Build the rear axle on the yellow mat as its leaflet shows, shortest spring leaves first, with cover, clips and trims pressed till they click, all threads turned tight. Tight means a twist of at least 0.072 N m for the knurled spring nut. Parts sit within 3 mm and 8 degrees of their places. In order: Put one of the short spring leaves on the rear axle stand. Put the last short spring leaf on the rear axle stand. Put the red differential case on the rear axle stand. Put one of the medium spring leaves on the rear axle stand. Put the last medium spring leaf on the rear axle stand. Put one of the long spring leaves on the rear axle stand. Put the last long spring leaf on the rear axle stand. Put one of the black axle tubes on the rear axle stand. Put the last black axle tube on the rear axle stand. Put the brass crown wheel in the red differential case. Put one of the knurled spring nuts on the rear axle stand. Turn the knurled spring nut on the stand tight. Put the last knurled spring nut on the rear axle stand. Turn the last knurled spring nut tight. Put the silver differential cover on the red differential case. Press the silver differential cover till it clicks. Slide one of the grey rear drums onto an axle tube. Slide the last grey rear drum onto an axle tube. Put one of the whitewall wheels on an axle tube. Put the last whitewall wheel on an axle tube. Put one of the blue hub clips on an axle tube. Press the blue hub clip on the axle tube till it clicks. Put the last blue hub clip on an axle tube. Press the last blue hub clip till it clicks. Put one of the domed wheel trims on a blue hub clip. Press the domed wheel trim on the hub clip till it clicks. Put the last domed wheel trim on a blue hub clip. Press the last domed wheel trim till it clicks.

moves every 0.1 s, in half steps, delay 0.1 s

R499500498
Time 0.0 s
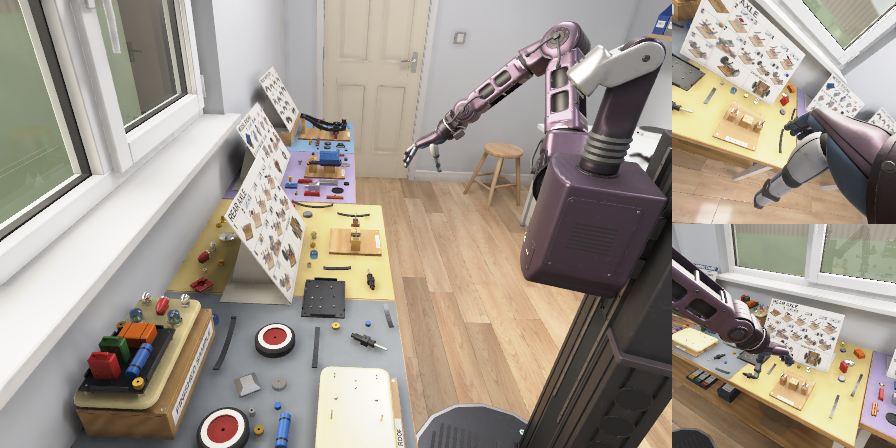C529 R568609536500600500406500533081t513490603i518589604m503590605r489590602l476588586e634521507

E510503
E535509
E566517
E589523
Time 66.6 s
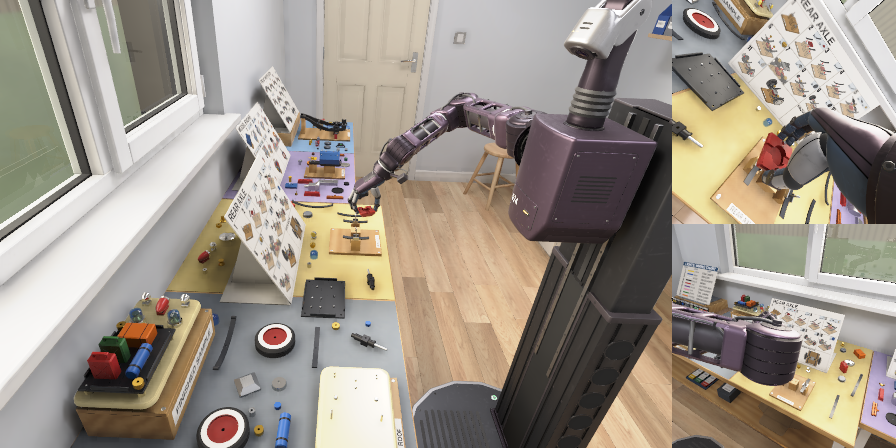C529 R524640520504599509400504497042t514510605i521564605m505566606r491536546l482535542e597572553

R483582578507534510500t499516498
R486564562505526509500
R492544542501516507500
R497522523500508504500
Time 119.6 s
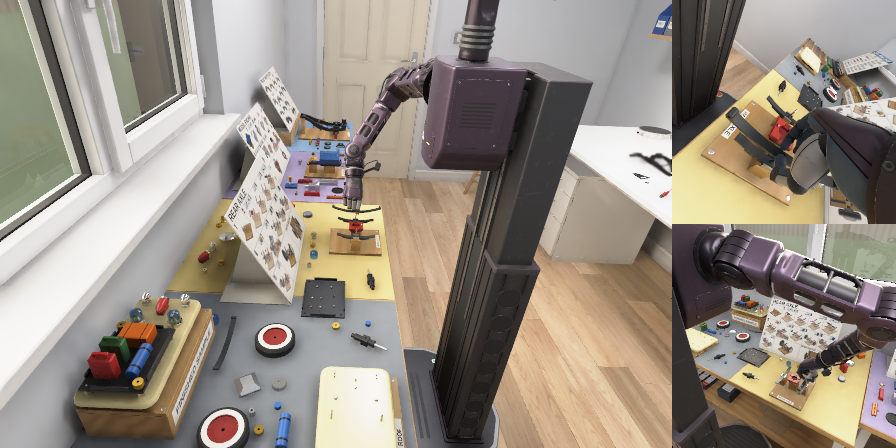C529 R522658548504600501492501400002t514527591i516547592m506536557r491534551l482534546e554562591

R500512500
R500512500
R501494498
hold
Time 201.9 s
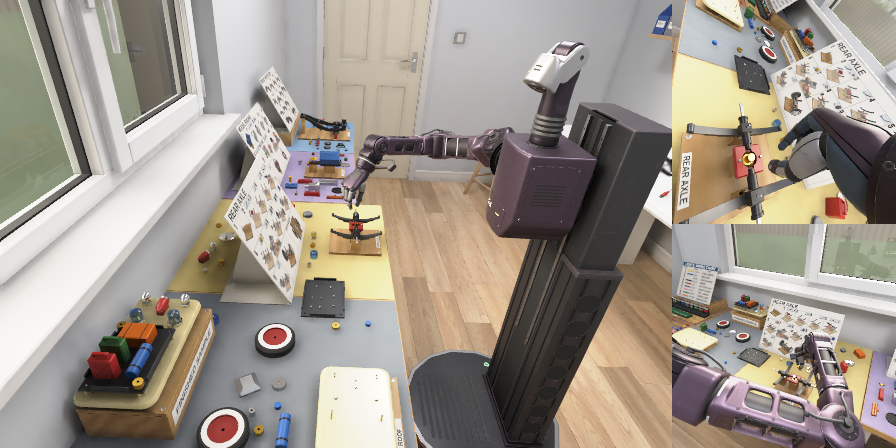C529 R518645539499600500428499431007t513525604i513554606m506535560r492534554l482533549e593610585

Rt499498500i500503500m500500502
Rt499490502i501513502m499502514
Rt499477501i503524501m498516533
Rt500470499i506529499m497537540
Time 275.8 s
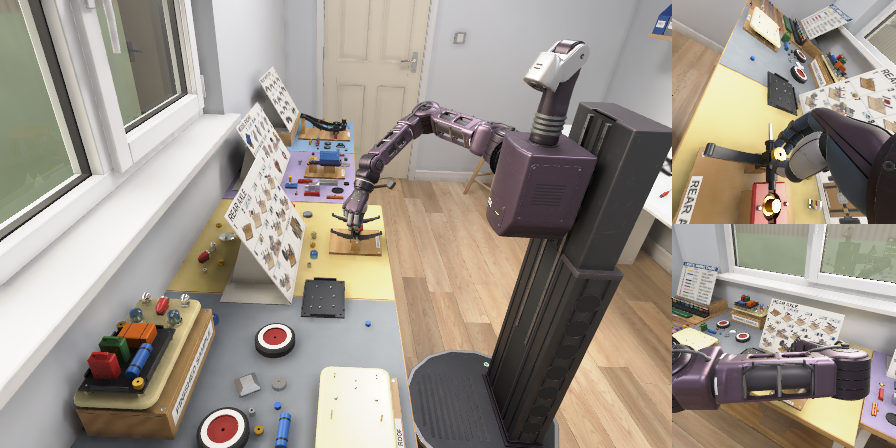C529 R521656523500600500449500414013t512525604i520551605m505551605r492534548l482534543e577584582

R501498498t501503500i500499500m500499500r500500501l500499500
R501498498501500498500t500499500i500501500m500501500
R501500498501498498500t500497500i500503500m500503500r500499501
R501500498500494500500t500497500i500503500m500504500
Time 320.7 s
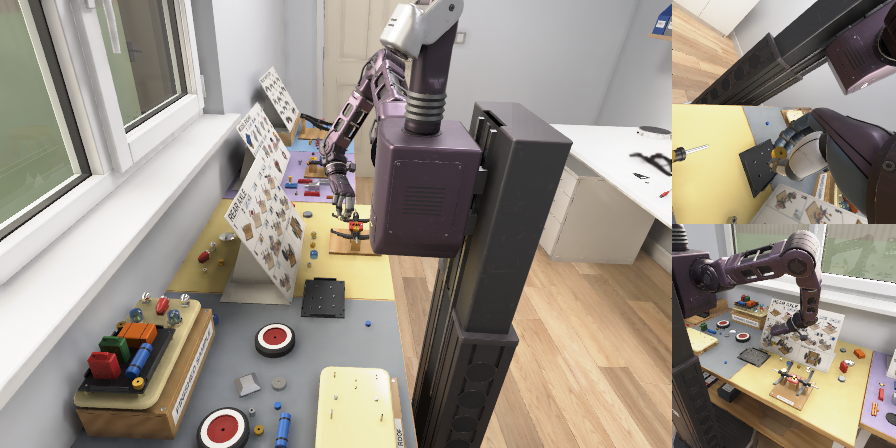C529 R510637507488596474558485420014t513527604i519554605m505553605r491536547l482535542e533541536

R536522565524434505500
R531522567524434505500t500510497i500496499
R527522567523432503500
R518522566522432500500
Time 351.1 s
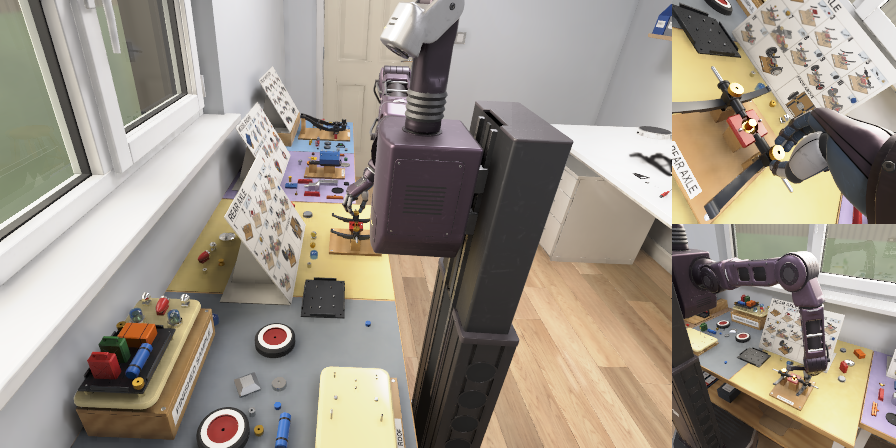C529 R521656550499600501413500450019t512525604i521556605m505557605r492536547l481536543e539552539

R502500496501394498500
R502500496501394498500t501502501i499497501m501496501r500498508l501497507
R499498497501396498500
R499500497501404498500i499496500m501496500
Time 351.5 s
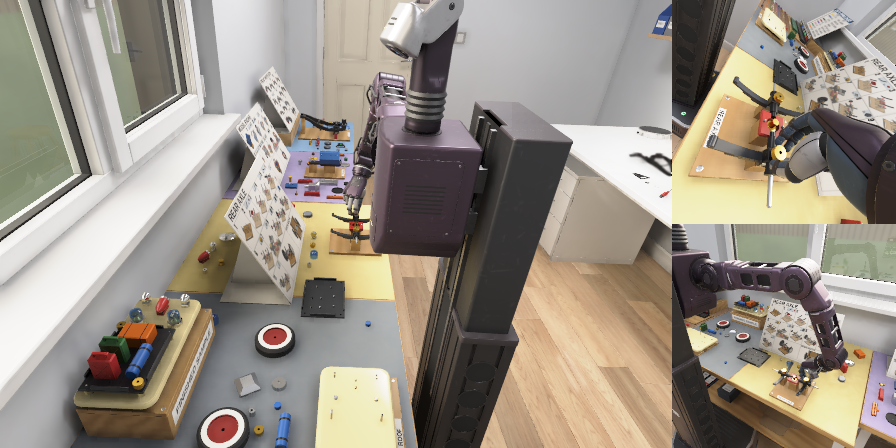C529 R521657549499600501472501404017t513526604i520555605m505555606r492534551l482533546e536557539

R500500500501440498500t500503499i500499499m500499499
R500500500500486500500t500508497i499497498m500498498r500500498l500501499
R501498498500542500500t500508497l501500498
R499498497499582502500t501510497i499495499m500495498l501500498
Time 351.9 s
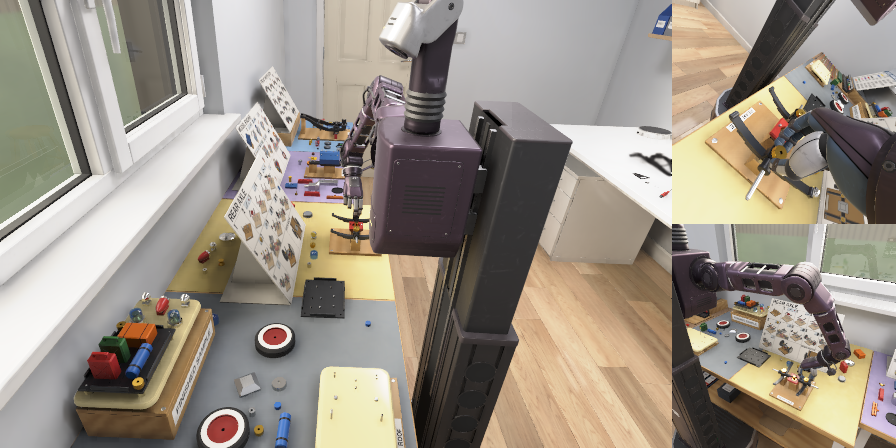C529 R521657549499600501502501400014t513527604i520554605m505555605r492534554l482533549e536558539

R499498497499600502500t501510497r500500498l501500498
R499498497499604502500t501511497i499494499m499494498r500500498l500500498
R499498497500604500500i499493498m499494498r500500498l500500498
R496498498500606500500t501512496r500500498l500500498
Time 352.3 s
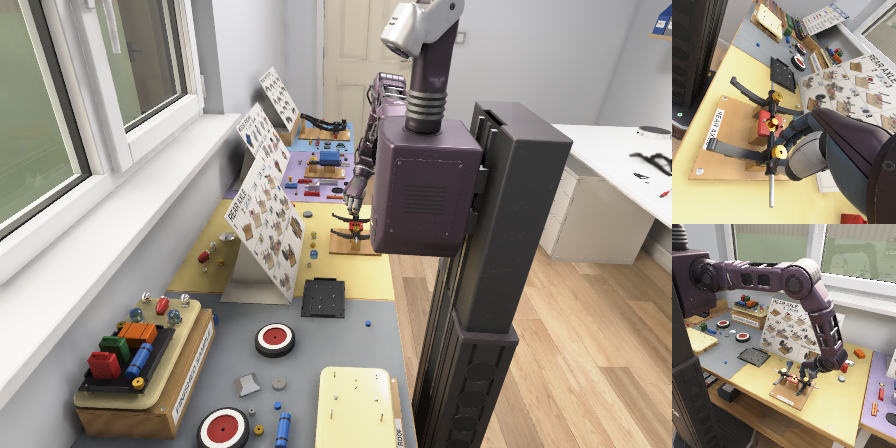C529 R521657549499600500435500424014t513528604i520554605m505554605r492534551l483533546e538553539

R496498500499602502500r500500498
R496498500501600503500
R497498501502596501500r500501498l500501498
R496498500500588500500
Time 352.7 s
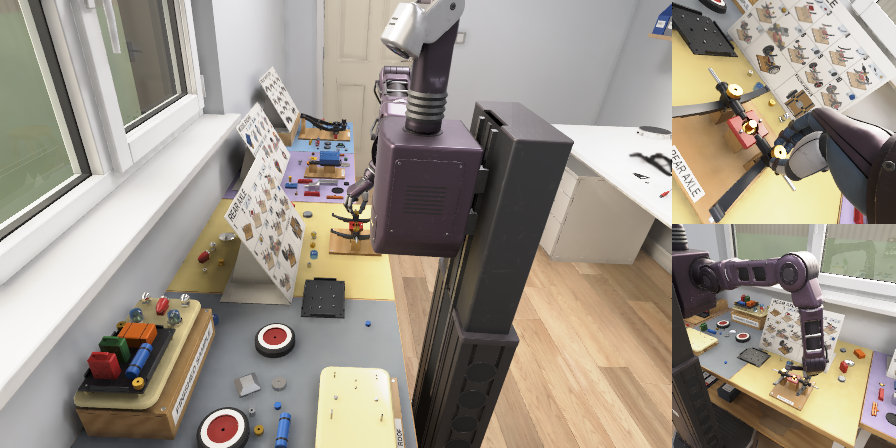C529 R521657549499600501401500488013t513527604i520553605m505552605r492534549l482533545e543548538

R496498500499580502500
R496498500501574503500m500498499r499501499l500501499
R497498501502574501500
R496498500500576500500
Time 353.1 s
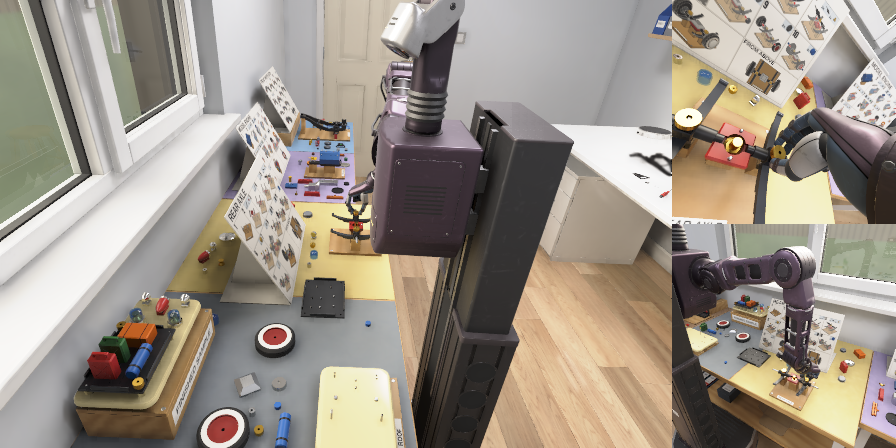C529 R522657549499600500411499545013t513527604i520553605m505552604r492535548l482534543e546547537

R495498502500582500500
R495498502502582501500
R497498503503552499500
R497498503503520499500
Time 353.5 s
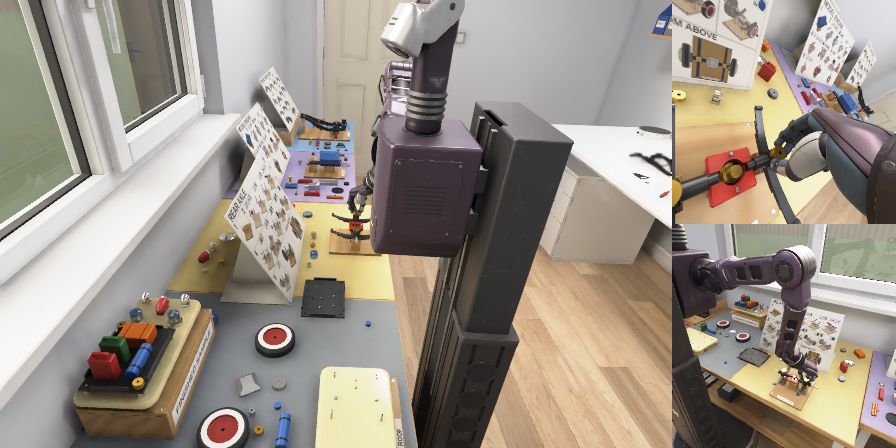C529 R521657549499600500449500586013t512527604i520553605m505552604r491535547l482535543e544548537

R497498503502504501500
hold
hold
Rt501510497i499496499m500498500
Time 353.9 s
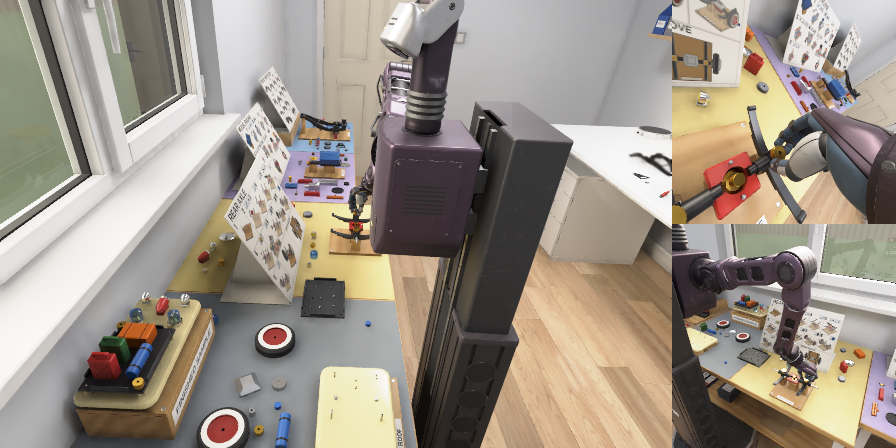C529 R521657549500600500452500588013t512527604i520553605m505552604r491535547l482535543e544548537

Rt500504499i500499500m500499500
R496498505502498501500t500499500i500501500m500501500
R496498505502490501500t500497500i500503500m500503500
R497498503502460501500t500498500i500503500m500504500
R496498500502430501500i500502500m500502500
R498498499500418500500m500501500
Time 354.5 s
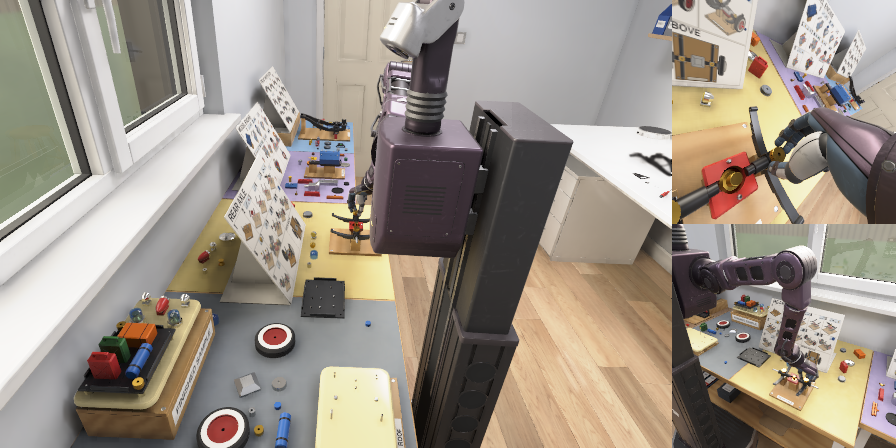C529 R521657549499600501437499577020t512522605i520556605m505555604r491535547l482535543e544547537

R498500499501420498500
R501500498501426498500t500501499
R499500497500428500500
R499500497500424500500
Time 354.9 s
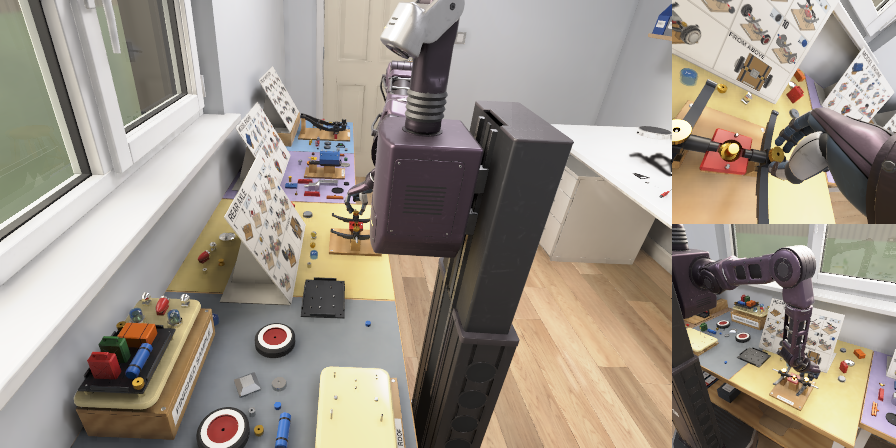C529 R521657550500600501405499531020t512523604i520556605m505555604r491535547l482535543e545547537

R499500497501418498500t500499500r500500501l500500501
R499498497501408498500
R499498497499398497500i500501500m500501500r500499504l501498502
R500500496499394497500r500499503l501498503
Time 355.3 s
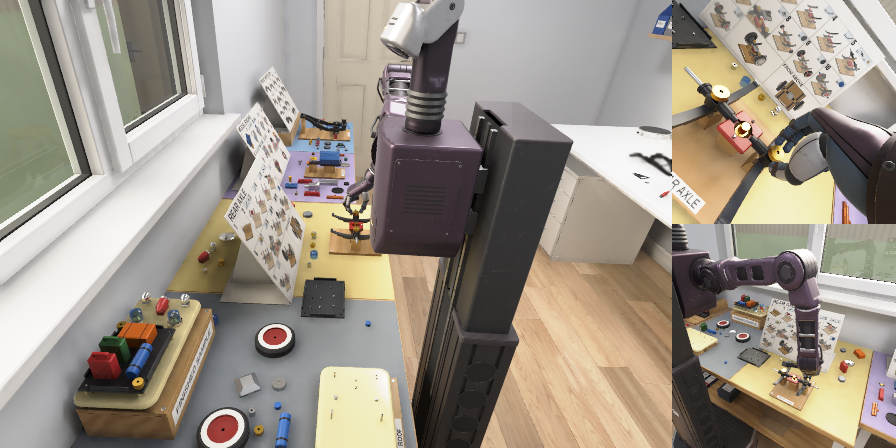C529 R521656550499600501405500469021t512522604i520556605m505555604r491535548l482535544e541550538

R500500496499394497500m501502500l500499502
R502500496501394498500t501499501m501501501r500498503l500500502
R502500496501394498500t501504501i500496501m501497501r500500505l500500504
R501500498499394497500i500496500r500500504
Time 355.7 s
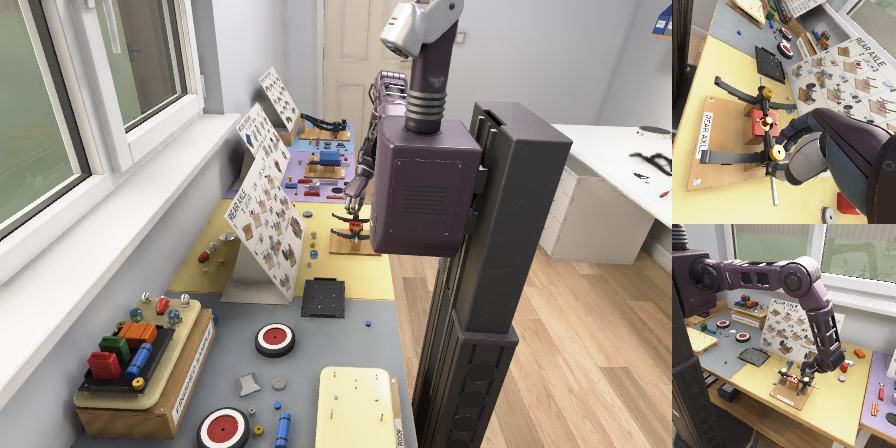C529 R521657549499600501453501412023t512522604i520557605m505557605r491533552l482533547e537556539

R499500497499400497500t500503500i500497500m500498500
R500498500500440500500t500505499i499498499m499498499
R500498500500486500500t501509497i499496498m499496498r500500498l501500498
R501498498500542500500t501513496i499493498m500493497
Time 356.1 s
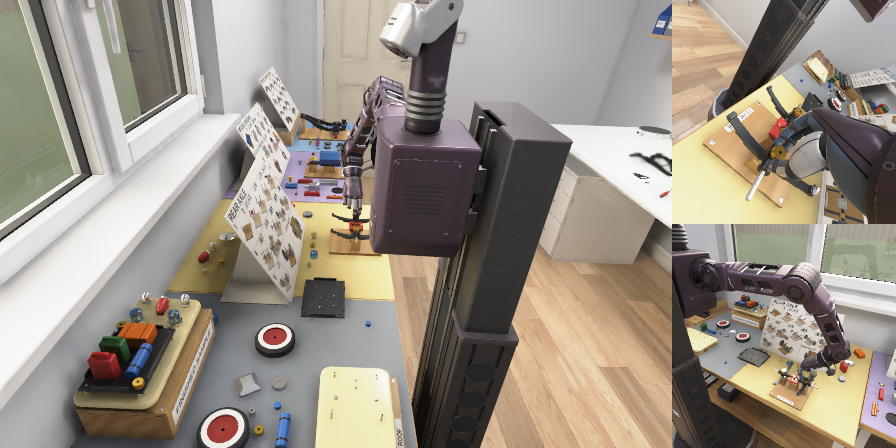C529 R521657549500600500507501400016t513527604i520555606m505555605r491534555l482533550e536559540

R499498497500582500500t501511496r500500497
R499498497502602501500i499493498l501500498
R499498497501608503500r500500498
R499498497501608503500r500500498l500500498
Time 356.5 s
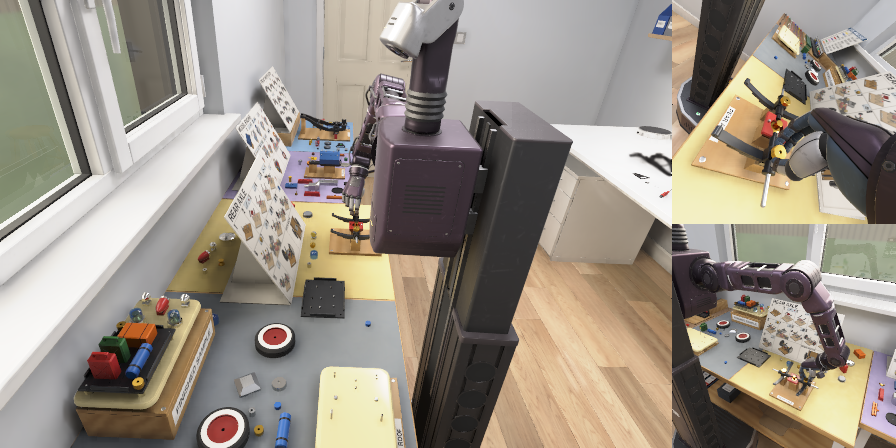C529 R521657549500600501451501413013t513528604i520554605m506553605r491534553l483533547e538554539

R498498499499606502500t501512496r500500498l500500498
R498498499499604502500
R497498501500602500500r500500498l500501498
R496498500500596500500
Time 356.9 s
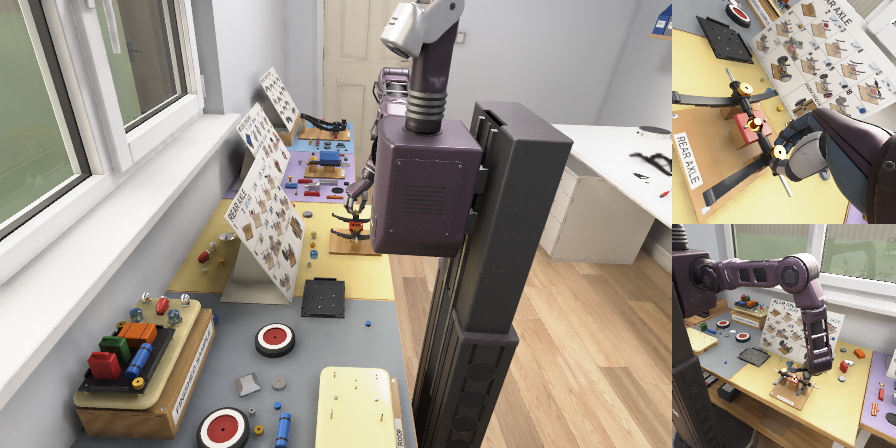C529 R521657549499600501404500472013t513527604i520553605m506552605r492533550l482533545e543549538

R496498500502588501500
R496498500501578503500m499496499r500501498l500501499
R496498500501572503500
R495498502502570501500
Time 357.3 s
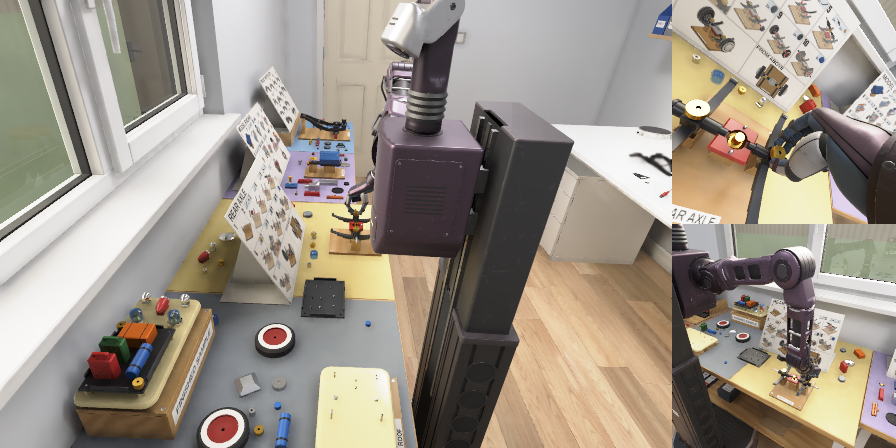C529 R521657549499600500406499534013t513527604i520553605m505552605r492534548l482534543e547547537

R495498502500576500500
R495498502502582501500
R495498502502582501500
R497498503502554501500
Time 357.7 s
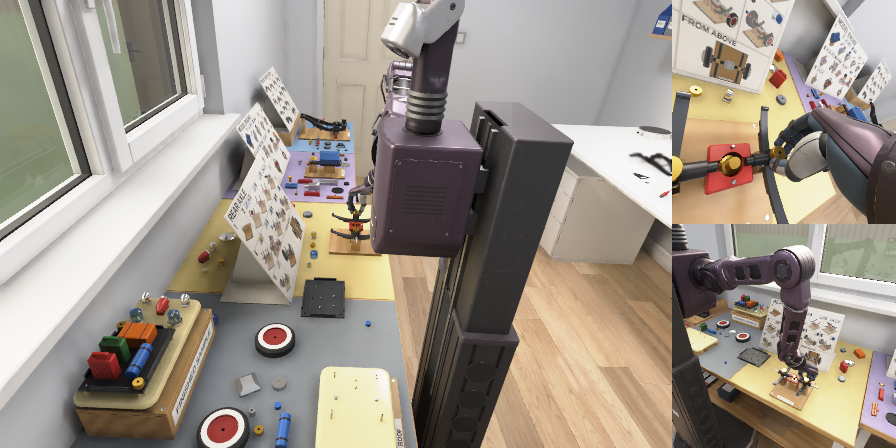C529 R521657549500600500438500579013t513526604i520553605m505551605r492534548l482535543e545548537

hold
hold
hold
R497498503502500501500t501507498i500498499m500499499r500501500
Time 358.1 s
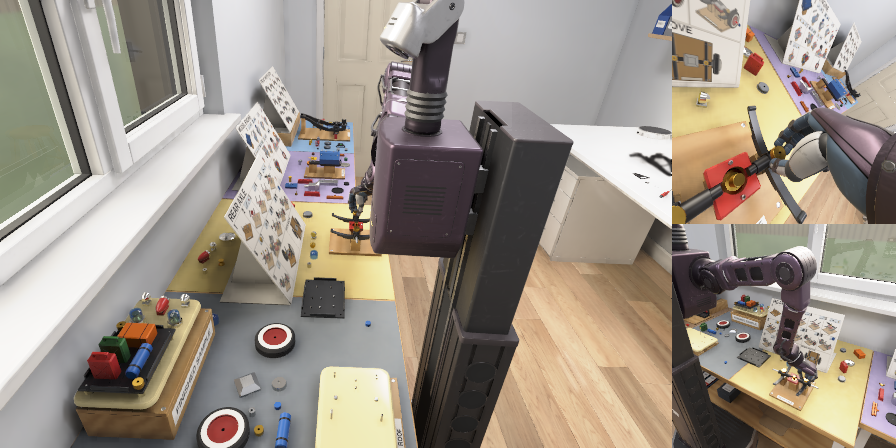C529 R521657549500600500452500588014t513526604i520553605m505552605r492535548l482535543e544548537

Rt500499500i500499500m500499500r500500499
R496498505503498499500t500498500i500502500m500502500r500499500
R496498505503490499500t500497500i500503500m500503500r500499500
R495498502500460500500
R496498500500430500500i500501500
R498498499500420500500m500501500
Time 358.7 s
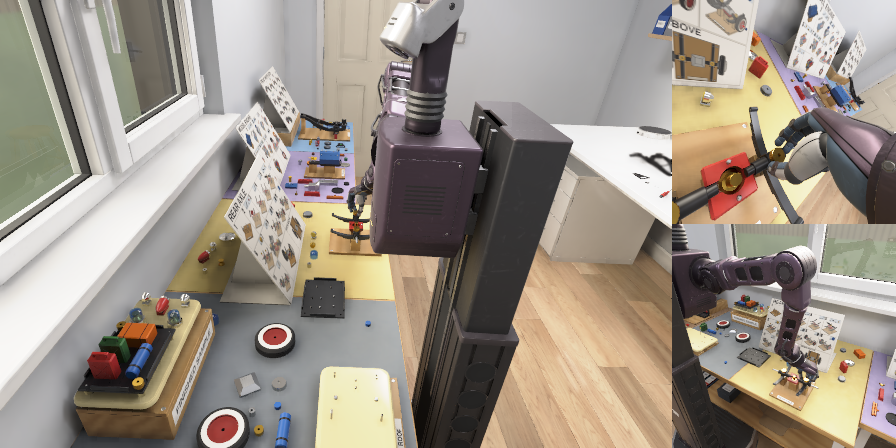C529 R521657549500600500436500577021t513521604i520556605m505554605r492534548l482535543e545547537

R501498498500420500500
R501500498500426500500t499502499
R499500497500430500500
R499500497500426500500t500501500
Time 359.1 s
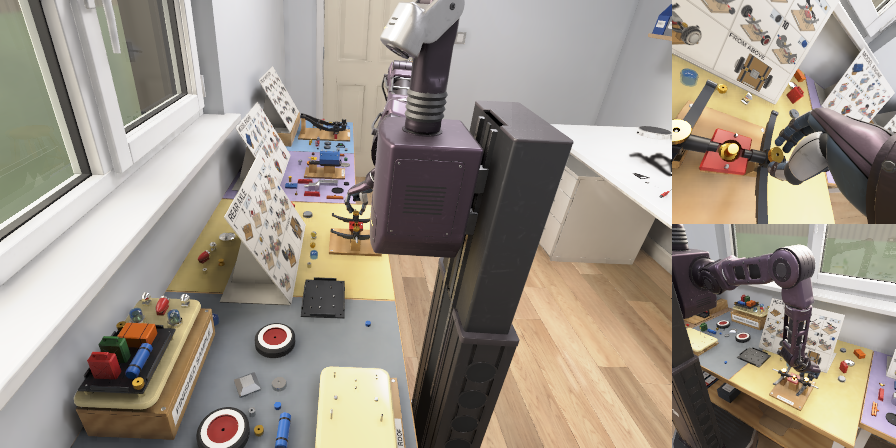C529 R521656550500600501405499531020t512522604i520555605m505555605r492534548l482535543e547547537

R499500497501420498500
R499500497501408498500
R499500497499400497500t500499500i500501500m500502500r500500502l500500502
R500500496499396497500r500500504l500499503
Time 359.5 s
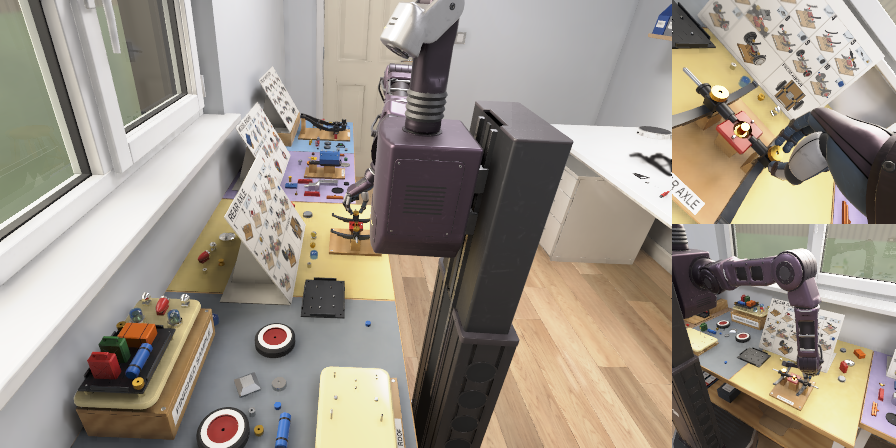C529 R521656550499600501404500470020t512523604i520555605m505555605r492534548l482535543e542550538

R500500496499392497500i500502500l500498505
R502500496499392497500
R502500496499392497500t500504501i500497501m501496501r500500505l501499504
R501498498500392500500r500500504
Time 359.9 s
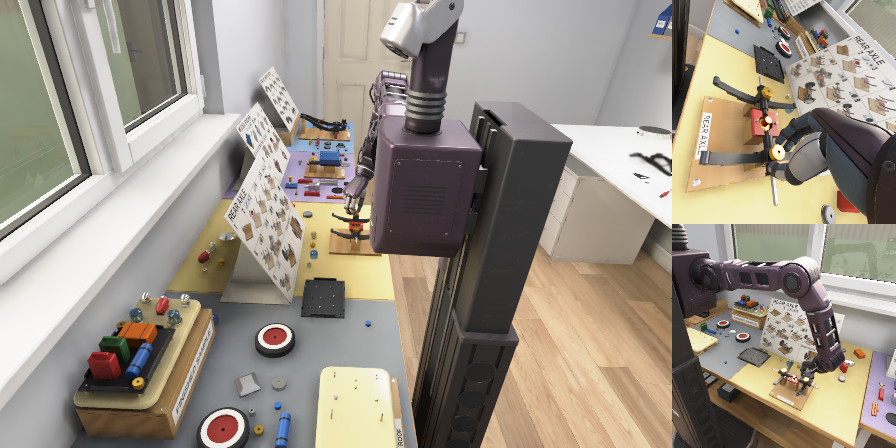C529 R521657549500600501453501412023t512522604i520557605m505557605r492534552l482533548e538556539

R499498497500402500500t500504500i500496500m500496500
R500498500501438498500i499499499m500499499
R500500500501486498500i500497499m500498499
R501500498500542500500t500501500
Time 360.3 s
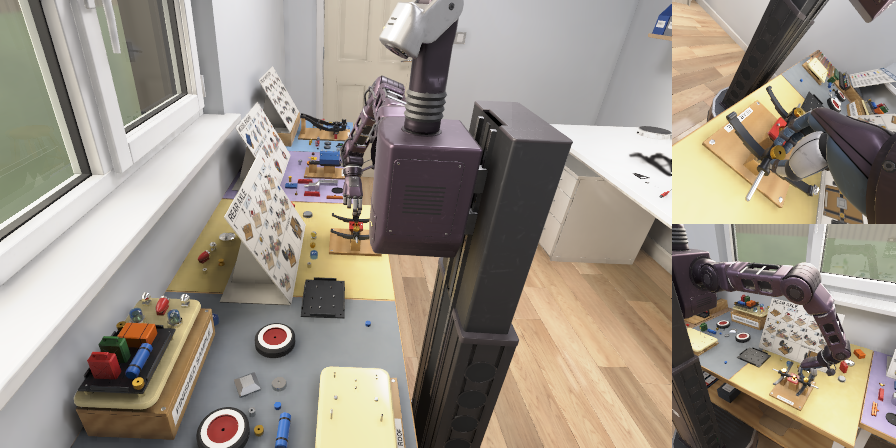C529 R521657550500600501507501400016t512526604i520555605m505555605r492534555l482532550e536559540

R499498497499584502500t501506499i499495499m500496499r500500499l500500499
R499498497501604503500t501512497i499494499m500494498r500500497l500500498
R498498499502608501500t501514495i498493498m500493497
R500498500500608500500l501500498
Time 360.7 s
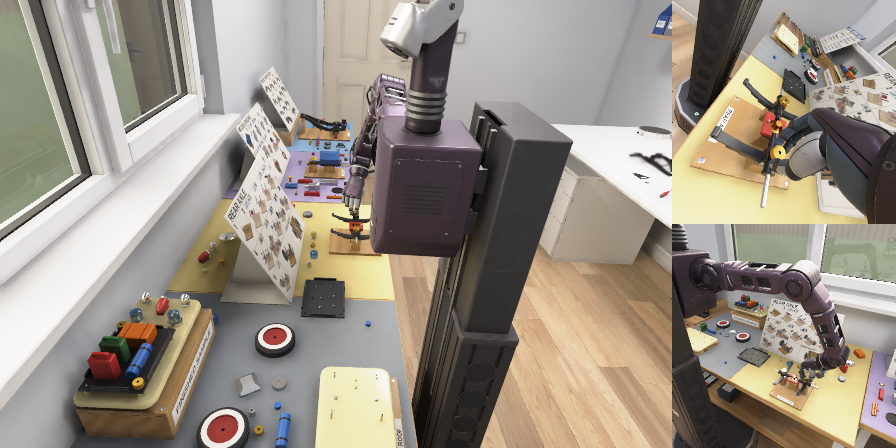C529 R521657549500600501450500414013t512527604i520554605m505553605r492534553l482533549e539554539

R498498499499606502500t501512496i499492498m499494498r500500498l501500498
R498498499502606501500r500500498
R498498499502604501500t501513496r500500498l500500498
R498498499502596501500
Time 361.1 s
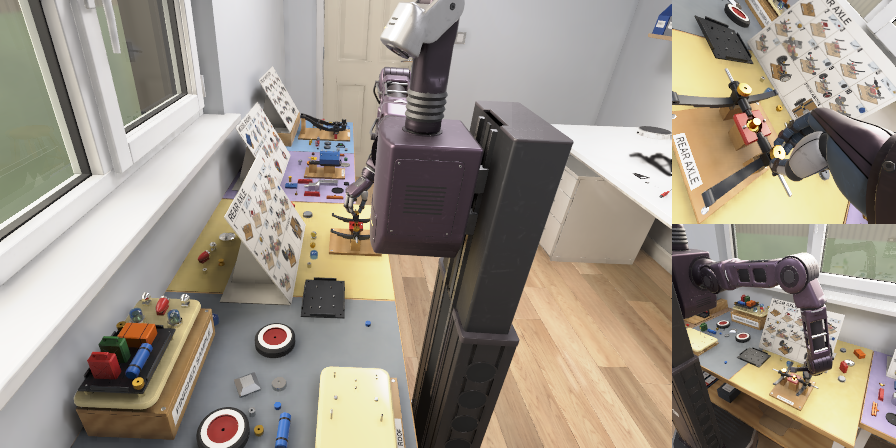C529 R521657549500600501403500474012t512527604i521553605m505551605r492534551l483533547e543549538

R496498500501586503500t501511497i498495498m500498499r500500498l500500498
R496498500499576502500t501509498m501499500r500500498
R496498500500570500500t502507498i499497499m501500500r500501498l500501499
R496498500500570500500t502506498i499498499r499501499
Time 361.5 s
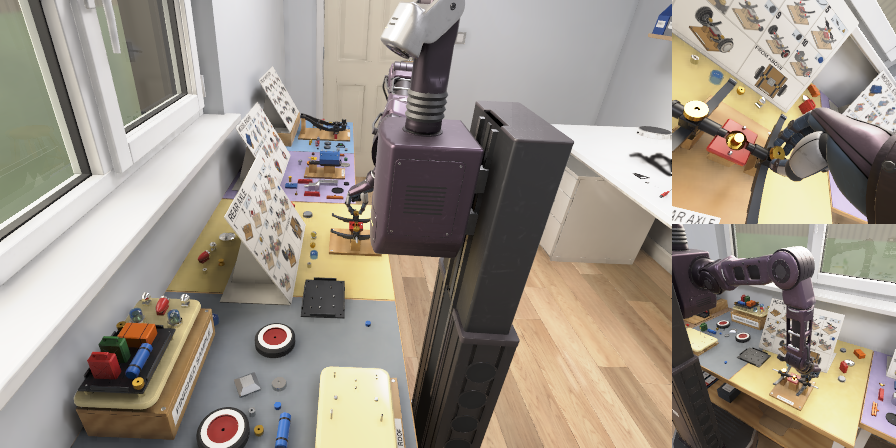C529 R521657549500600500406500534013t511526605i520552605m505551605r492533549l482533545e548547537

R496498500502574501500t502505499i499498500m500501500r499502500l500501500
R496500500502582501500r500501502l500501501
R496500500502582501500t504511497i500497499m500497499
R496500498500556500500t504514496i500496498m500496498r500501500l500501500
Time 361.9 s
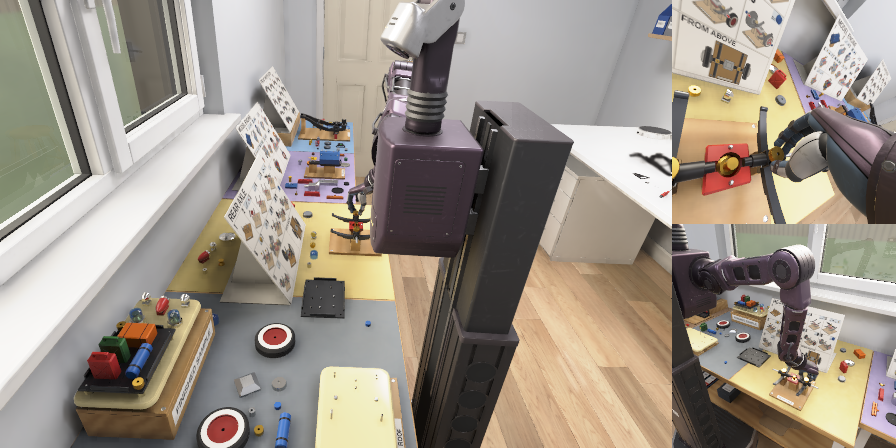C529 R521657549500600500438500579015t510525605i520552605m505552605r492535549l482534545e546548537

Rt505511497i500497499m500497499r500501498l500501499
Rt505509498
R496498500502500501500t506512497i499495499m499497499l500500499
Rr500500499l500500499
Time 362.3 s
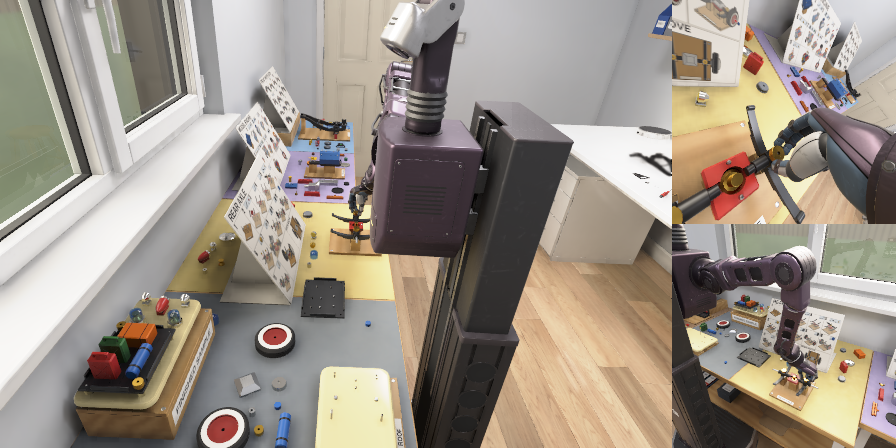C529 R522657549500600500452500588013t510526604i521553605m506551604r492536548l482535544e545548537

Rt504509498i499496499m500498499
R493498501t501502500i500498500m501500500
Rt500498500i500501500m501502500r500500501l500500501
Rt500497500i500503500m500504500
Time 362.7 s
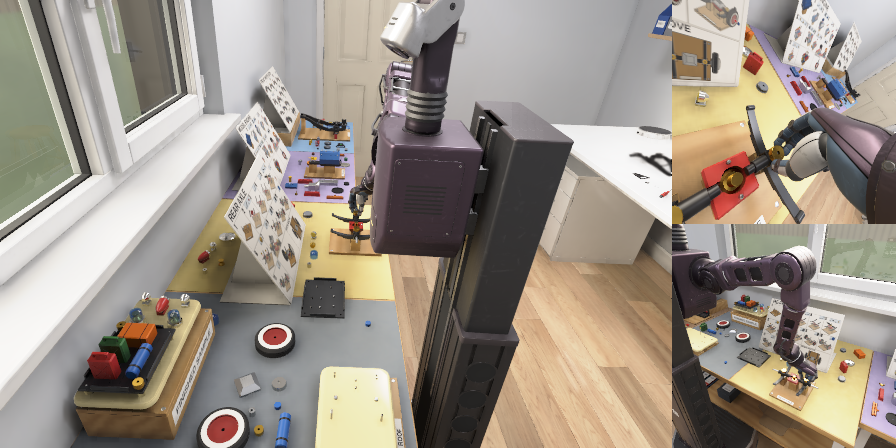C529 R522657549500600500452500588013t510526605i521553606m505550604r492536548l482535543e545548537

R494500500502490501500t500496500i500505500m500505500
R494500500502462501500i500503500e512500498
R496498500502434501500
R500498500500426500500t501500499
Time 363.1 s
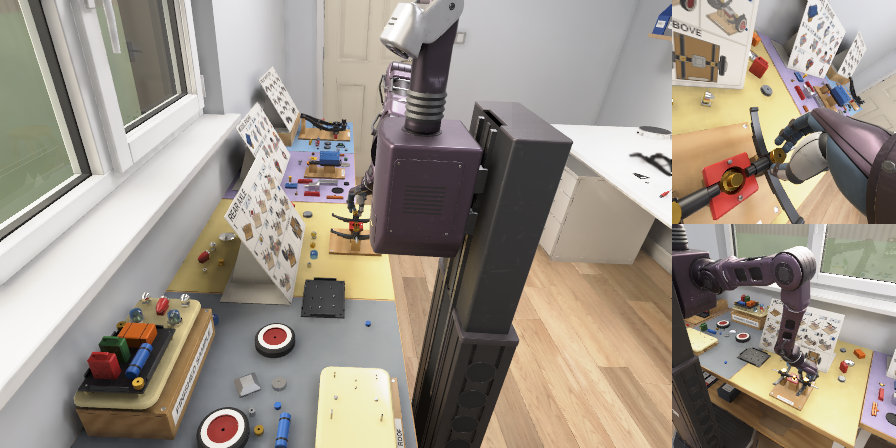C529 R520657549500600501437499578023t509521605i521557605m506555604r492536549l481535544e547547537

R503500499500428500500
R501500498501436498500
R499500497501440498500
R497498497500440500500t501500501m500501501r500499502l501499502
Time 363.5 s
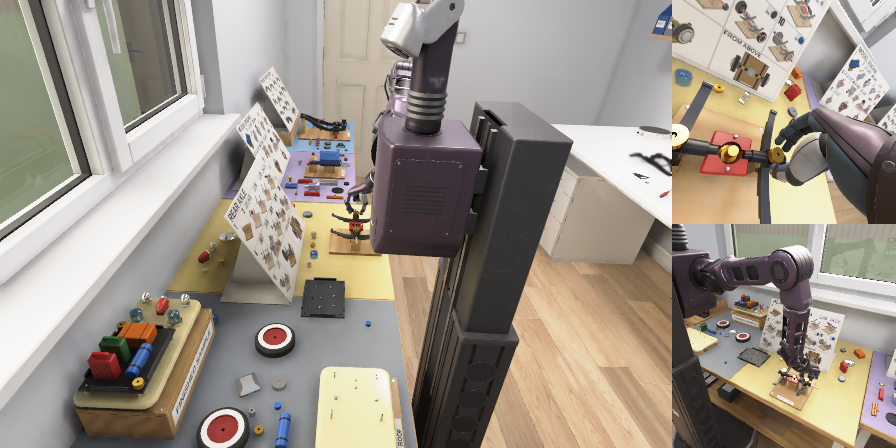C529 R521657550500600501407499537022t510521604i521557605m506556604r492536549l481535544e549547537

R499498497498436499500t502500501r500498503l500499502
R499500497501426498500r500499502l501498504
R497500497501416498500i499501500m500501500r500500502
R500500496498408499500t501500500r500500502
